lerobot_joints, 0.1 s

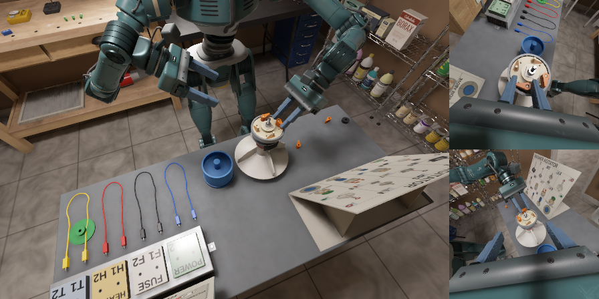R joints 28 45 -6 126 -88 82 -21, 408 -151 352, 27 78 -56, 94 -33 0, 88. L joints 55 36 -58 102 -96 68 -31, 468 32 220, 7 -65 -76, -99 -11 0, 30. Torso joints 440. Base. Camera 792 -253 676, -53 17 -83, 35 94 -3
{"right_j1.pos": 27.6, "right_j2.pos": 44.9, "right_j3.pos": -6.2, "right_j4.pos": 125.9, "right_j5.pos": -87.9, "right_j6.pos": 82.2, "right_j7.pos": -21.3, "right_grip.pos": 80, "left_j1.pos": 55.2, "left_j2.pos": 35.9, "left_j3.pos": -58.3, "left_j4.pos": 101.7, "left_j5.pos": -95.8, "left_j6.pos": 67.9, "left_j7.pos": -30.6, "left_grip.pos": 27, "t1.pos": 440.2, "forward.pos": 0.0, "left.pos": 0.0, "turn_left.pos": 0.0}

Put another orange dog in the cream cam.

{"right_j1.pos": 27.6, "right_j2.pos": 44.9, "right_j3.pos": -6.2, "right_j4.pos": 125.9, "right_j5.pos": -87.9, "right_j6.pos": 82.2, "right_j7.pos": -21.3, "right_grip.pos": 80, "left_j1.pos": 55.2, "left_j2.pos": 35.9, "left_j3.pos": -58.3, "left_j4.pos": 101.7, "left_j5.pos": -95.8, "left_j6.pos": 67.9, "left_j7.pos": -30.6, "left_grip.pos": 40, "t1.pos": 440.1, "forward.pos": 0.0, "left.pos": 0.0, "turn_left.pos": 0.0}
